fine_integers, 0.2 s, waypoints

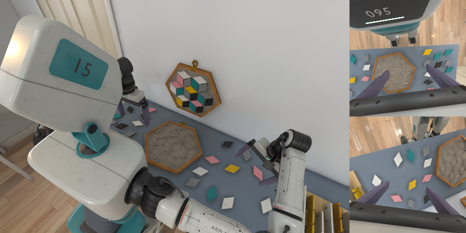R 354 -503 183, 6 20 -98, 50 84 21, 128. L 303 37 285, 0 0 -100, 0 100 0, 128. Base. Camera -75 -358 834, 62 31 -72, 45 -89 0
35372,-50298,18256,8258,30089,3358,12800,30286,3682,28471,-8,31416,-29,12800,0,0,0

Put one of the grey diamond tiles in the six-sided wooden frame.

38822,-47961,16230,7474,30625,2382,12800,30277,3697,28460,-4,31419,-18,12800,-41,6,-1
